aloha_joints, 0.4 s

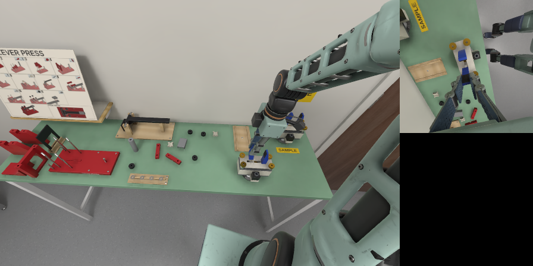R joints 15 15 24 124 -1 43 -94, 401 66 183, -2 9 -100, -98 -22 0, 19. Torso joints 430. Base. Camera -7 157 712, 61 18 -77, 29 -96 0
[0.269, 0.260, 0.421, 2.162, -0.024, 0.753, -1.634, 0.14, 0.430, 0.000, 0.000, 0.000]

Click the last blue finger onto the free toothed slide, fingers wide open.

[0.271, 0.274, 0.418, 2.152, -0.028, 0.752, -1.638, 0.07, 0.430, 0.000, 0.000, 0.000]
